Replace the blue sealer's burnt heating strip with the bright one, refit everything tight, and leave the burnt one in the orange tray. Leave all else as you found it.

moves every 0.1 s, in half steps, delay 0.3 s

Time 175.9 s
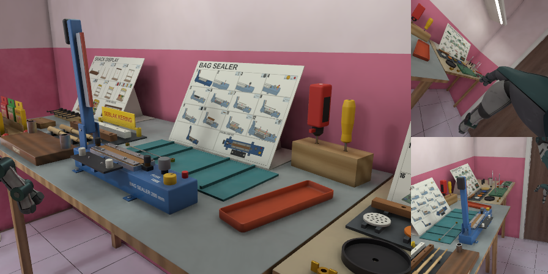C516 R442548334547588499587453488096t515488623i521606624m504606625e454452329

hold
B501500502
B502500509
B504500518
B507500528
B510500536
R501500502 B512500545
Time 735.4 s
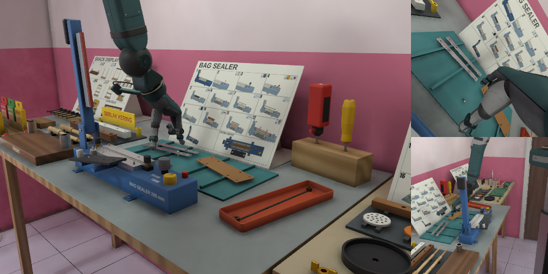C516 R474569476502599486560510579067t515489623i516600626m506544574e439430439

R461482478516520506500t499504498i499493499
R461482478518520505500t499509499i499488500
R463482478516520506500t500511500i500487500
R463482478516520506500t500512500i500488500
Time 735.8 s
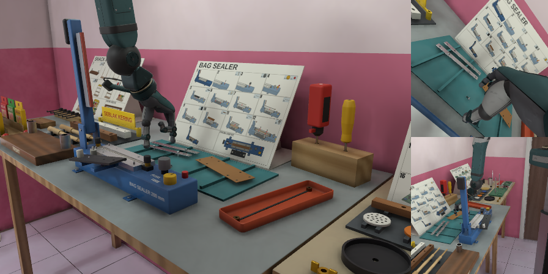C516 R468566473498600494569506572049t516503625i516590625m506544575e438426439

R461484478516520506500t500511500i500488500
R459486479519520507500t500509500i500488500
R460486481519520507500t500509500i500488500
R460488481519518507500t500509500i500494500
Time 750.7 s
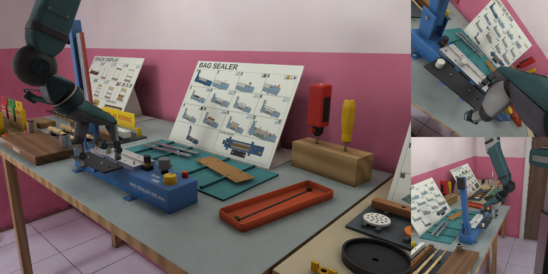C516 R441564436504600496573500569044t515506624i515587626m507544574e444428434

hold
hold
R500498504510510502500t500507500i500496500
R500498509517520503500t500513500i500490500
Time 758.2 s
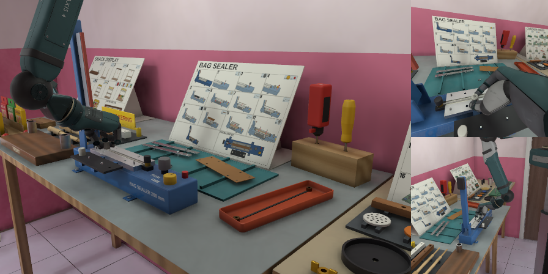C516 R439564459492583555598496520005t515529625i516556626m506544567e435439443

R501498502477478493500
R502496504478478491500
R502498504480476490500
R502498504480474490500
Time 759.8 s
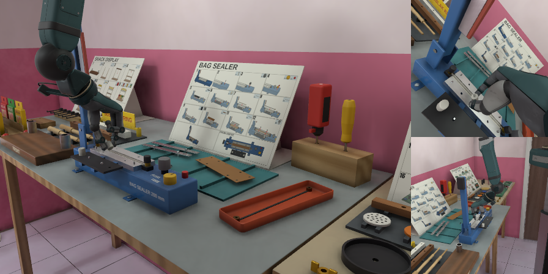C516 R440564459507600500559496581005t516530624i516556626m506544567e432425445

R496504500492472479500
R497504499492472479500t500506499
R496504497494474478500
R496504497494476478500
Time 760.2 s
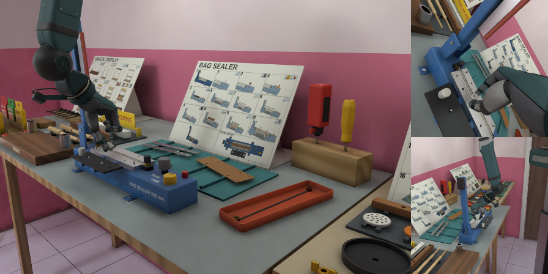C516 R440564459523597494538496593005t516530624i516556626m506544567e430427447

R496504497496476478500
R497504499496478478500
R496506497498478477500
R498506496498480477500
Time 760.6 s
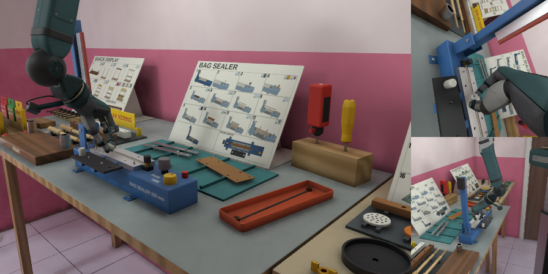C516 R440565459537593495522496598005t516529625i516556626m506544567e430430448

R498506496498482477500
R498506496501484478500
R498506496501484478500
R498506496501486478500
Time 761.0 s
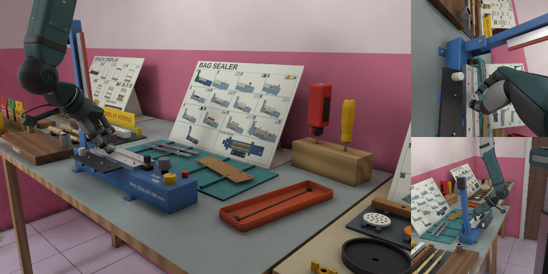C516 R440566458552585500506497600005t516529625i516556626m506544567e429435449

hold
hold
R500500500499500498500
hold
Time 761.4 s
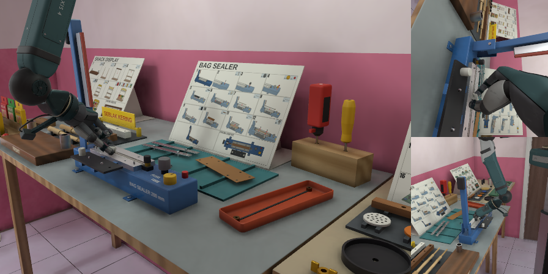C516 R440567458565576506494497600005t516529625i516556626m506544567e428441449

R500500500500500500500
hold
hold
R500502500
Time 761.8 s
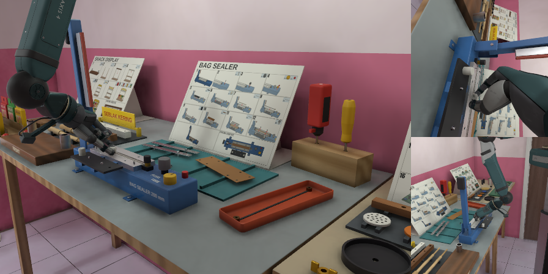C516 R440567458567574507493497600005t516529625i516556626m506544567e428442449

R500504500
R500506500
hold
R502500499500506509500t500506499i501495499
R503500501500512518500
R504498503499516522500
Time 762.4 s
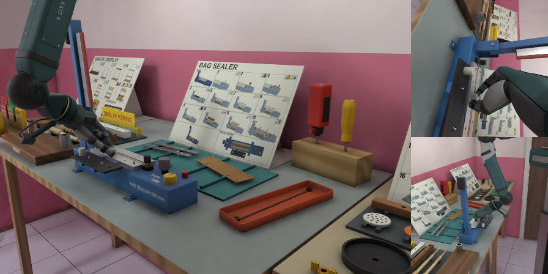C516 R440567458566574507493497600005t515529625i516556626m506544567e428443449

R504498503499516522500t502505499i500495498
R505498502501518522500m500500501
R505498502502520523500
R504498500502522523500t503505499
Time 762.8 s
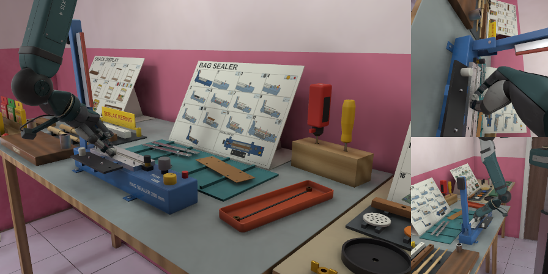C516 R440567458558582502501497600005t514530625i517556626m506544567e429438448

R503498501504522522500
R503500501506522522500
R505500502506524522500
R507500501507526523500
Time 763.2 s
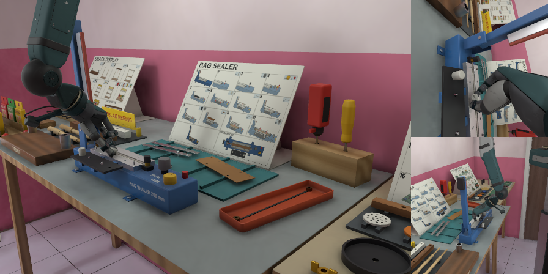C516 R441567458545589497514497599005t514530625i516557626m506544568e430434448

R507498501508528523500
R504500500510528522500
R504500500509528520500
R505500497509530520500
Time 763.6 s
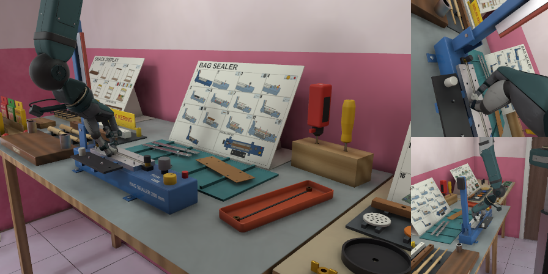C516 R441567458530595494531496595005t515530625i516556626m506544568e431431446

R505498497511530519500
R505500497513532518500
R505500496513530518500
R503500496510520511500
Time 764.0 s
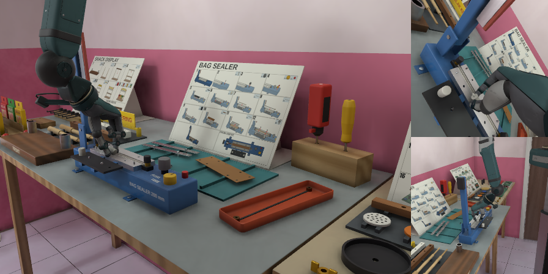C516 R442567458514599496551496586005t516530625i516556626m506544568e433429445

hold
hold
Rt500504499i500497499
Rt500501500i500499500
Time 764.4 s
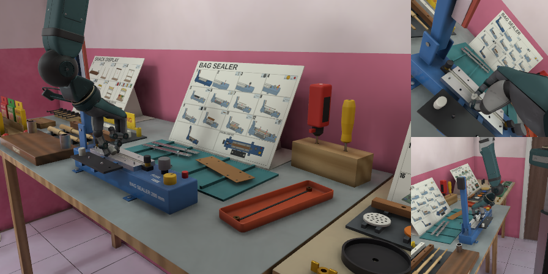C516 R442567458503600503567496574005t516530625i516556626m506544568e434429444

Rt500499500i500501500
Rt500496500i500503500
Rt500496500i499504500
hold
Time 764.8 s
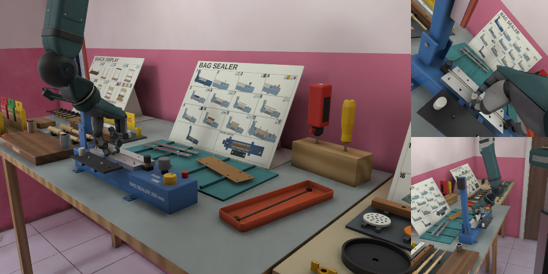C516 R442567458503600503567496574006t516529625i516557626m506544568e434429444

Rt500501500i499505500m500500502
Rt500503500
Rt500504500m500501503
Rm500500502
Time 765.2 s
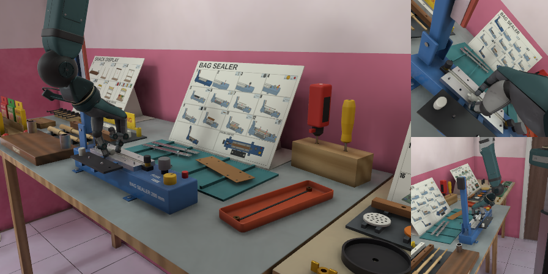C516 R442567457503600503567496574011t516526625i515560626m506544568e434429444

Rm500500502
Rm500500502
Rm500500502
hold
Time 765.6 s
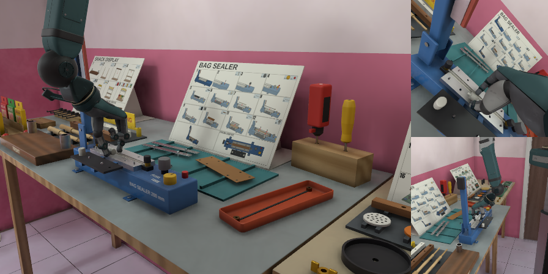C516 R442567458503600503567496574010t516529625i515563626m507544571e434429444

Rm500500502
hold
hold
hold
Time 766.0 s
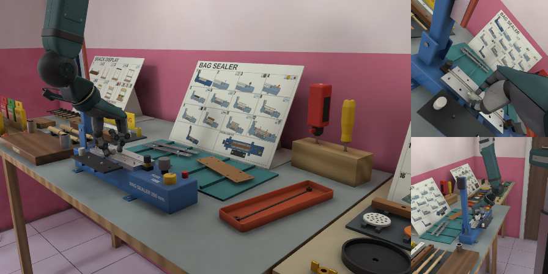C516 R442567458503600503567496574009t516530625i515564626m507544573e434429444

R495500503496494497500m500499500
R491500504495486494500
R487500506494482492500
R487502506494484492500
R491502504496490495500
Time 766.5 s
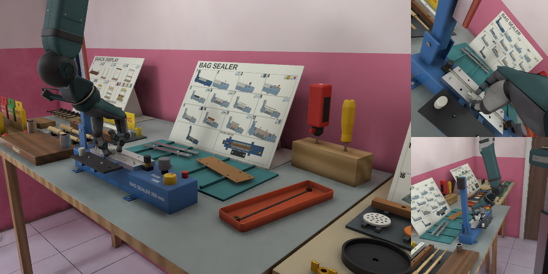C516 R442567458504600502565496576009t516530625i515564626m507544574e434429444

hold
hold
hold
Rt500506500i501494500
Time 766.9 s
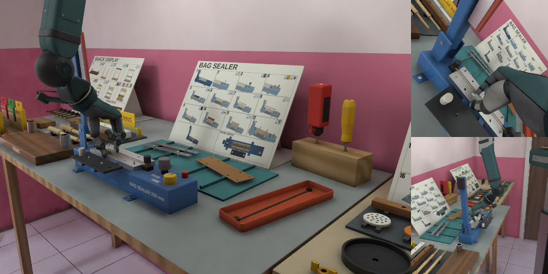C516 R440568459508600499557496582009t516530625i515564626m507543574e432429445

hold
Rt499506500i500499500
R500500500t499502499i500496499
Rt500506498i501492498m500500499
Rm500500497
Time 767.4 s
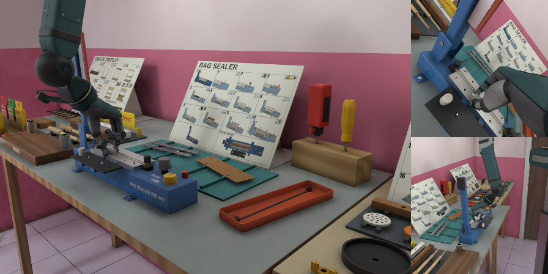C516 R440567459508600499557496582005t516533625i515562626m507543574e432429445

Rt501506498
Rm500500497
Rm500500497
Rm500500497
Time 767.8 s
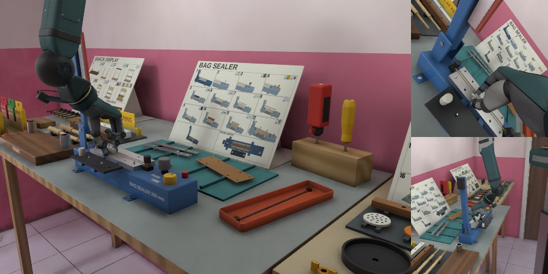C516 R440567459508600499557496582003t515533625i515560626m507543572e432429445

hold
R500500500504506503500
R502500499510518511500
R503500496512528516500
R503500496515532517500m500501499
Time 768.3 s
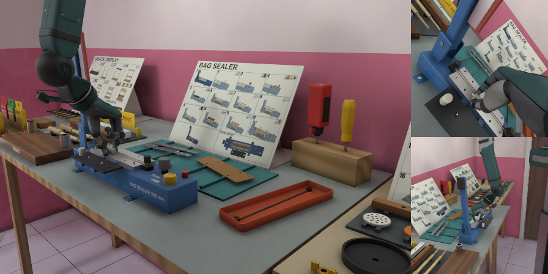C516 R440567459508600499557496582003t515533624i515560626m507543569e432429445

R503500496517530517500
R503500496516530515500
R502500495518530514500
R502502495519530513500
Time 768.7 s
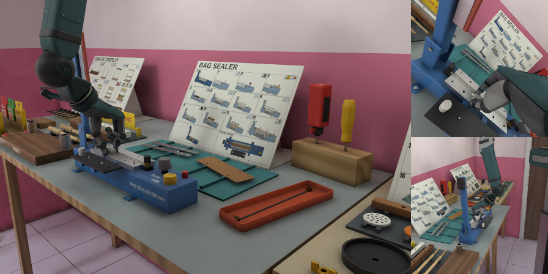C516 R440567459499600506571496571003t515533624i515560626m507544568e433429445

R502502495519528513500
R502502495519526511500
R500502496520524510500
R500504496522524509500
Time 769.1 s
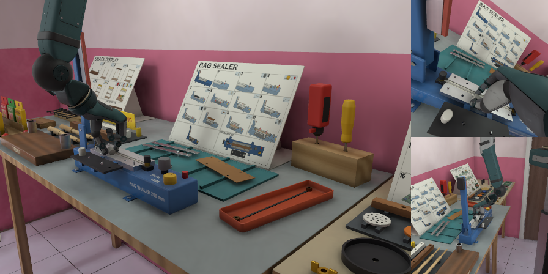C516 R440567458492598520584496554004t515533624i515560626m507544568e435431443

R500504496521524508500
R500502496521522508500
R500502496520520506500
R501502497522518505500
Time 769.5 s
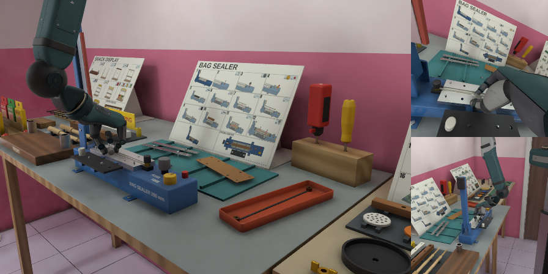C516 R440567458490593535593496537004t515534624i515560626m507544568e436435443

R501504497522518505500
R501504497522518505500
R501504497521516503500
R501506497523514502500
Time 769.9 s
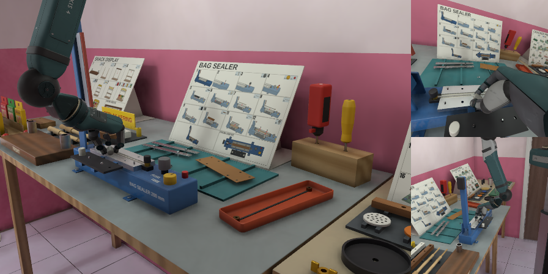C516 R440567458491586550597497522004t515533624i516560626m507544568e436441442

R501506497523514502500
R502506499522512501500t503506499
R504504500518510500500
Rt502507498
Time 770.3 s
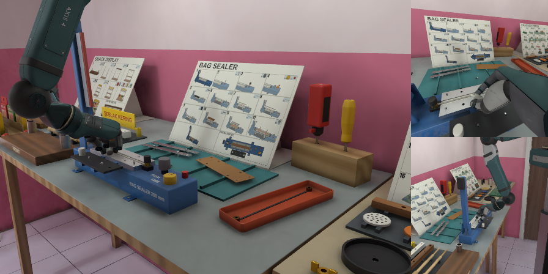C516 R440567457495577564599497511004t514533624i516559626m507544568e436447441

hold
hold
hold
hold
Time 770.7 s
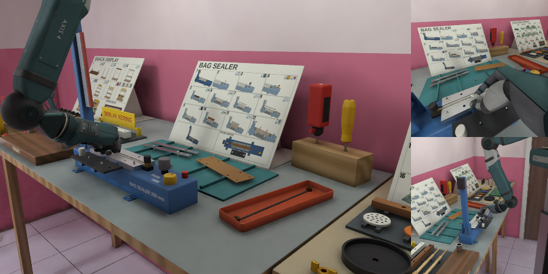C516 R439567457499569573600498504004t514532625i516559626m507544568e435453440

R505500502
hold
hold
hold
hold
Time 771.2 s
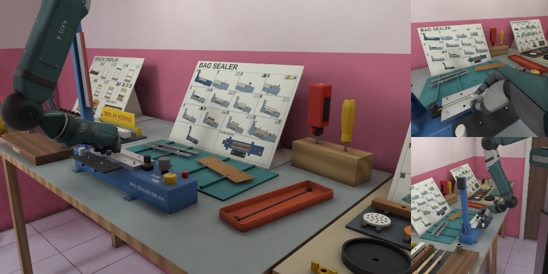C516 R439567457499569573600498504004t514532624i516558626m507544568e435453440

R500500500500500500500
hold
hold
hold
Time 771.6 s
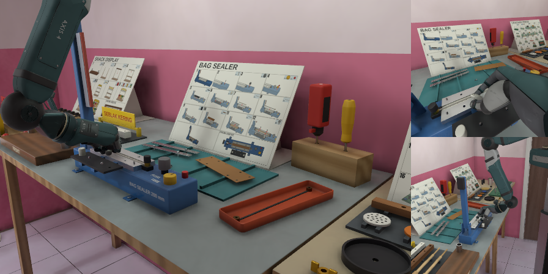C516 R439567457499569573600498504004t514532624i516558626m507544568e435453440

R500500500t501506499
hold
hold
hold
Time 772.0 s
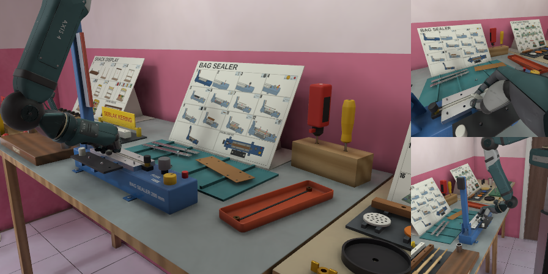C516 R440567457499569573600498504003t515533624i516559626m507544568e435453440

Rt500504499i501496499
Rt500501500i500499500
Rt500499500i500501500
Rt500496500i499503500
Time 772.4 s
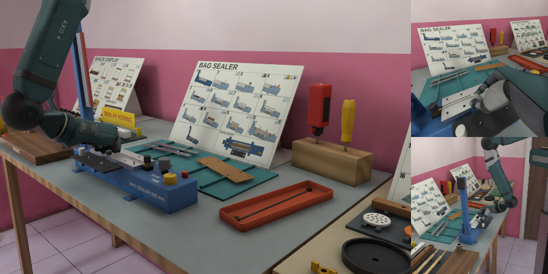C516 R439567457499569573600498504004t515533625i516559626m507544568e435453440

Rt500495500i499504500
hold
Rt500499500i500503500m500500502
hold
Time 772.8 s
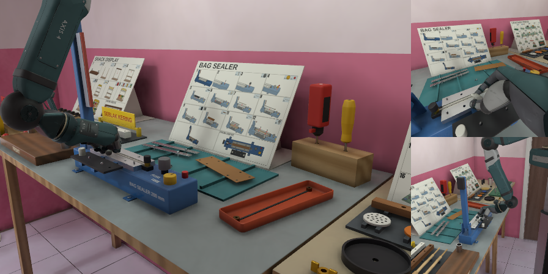C516 R439567457499569573600498504007t515531625i515561626m507544568e435453440

hold
Rm499500502
Rm499500502
hold
Rm500500502
Rm500500502
hold
Rm500500502
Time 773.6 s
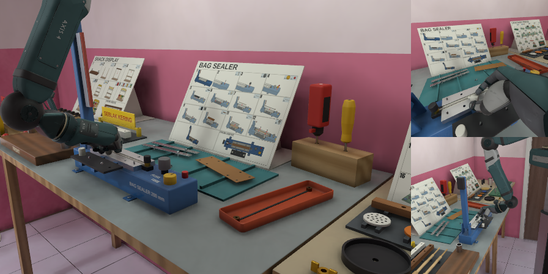C516 R439567457499569573600498504011t515529625i515565626m506544572e435453440

hold
Rm500499501
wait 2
R504500503494498501500
R506500504488496503500
R506500504485494505500
R504500503485494505500
R501500502488496503500i500499499
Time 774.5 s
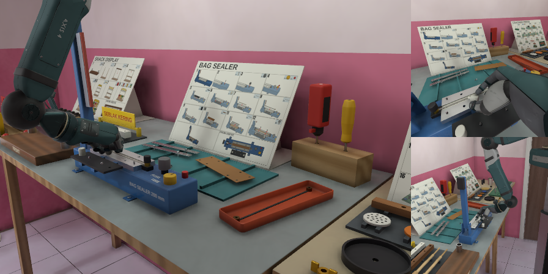C516 R440567457498571571600498505010t515529625i515565626m506543574e436452440

hold
hold
hold
hold
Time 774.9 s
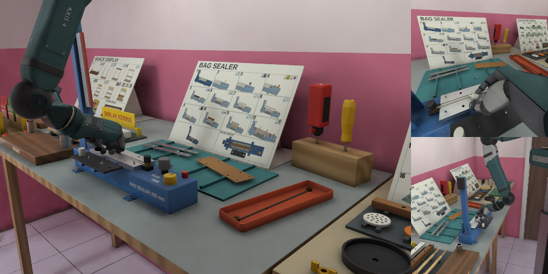C516 R440568457494576564600501508010t515529625i516564626m506543574e436446441

Ri499501500
hold
hold
Rt501503500i500499501
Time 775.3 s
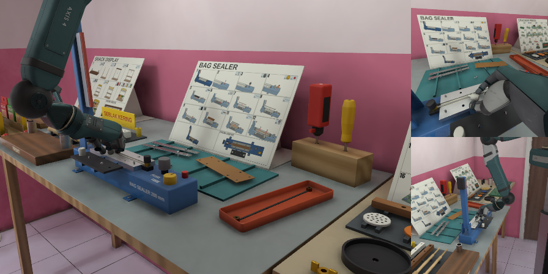C516 R440568457494577564600502508010t515529625i516564625m506543574e436446441

Rt500506500i500497501
Ri500496500
Rt500501500i501493500
Rt500500499i501493500
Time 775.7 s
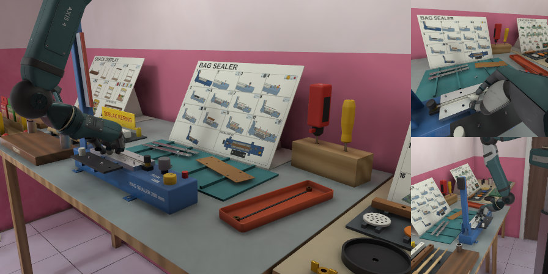C516 R440568457494577564600502508008t515530625i515563626m506543574e436446441

Rt500505499i500498499
Rt501510498i501495498m500500498
Rm500500497
Ri501495498
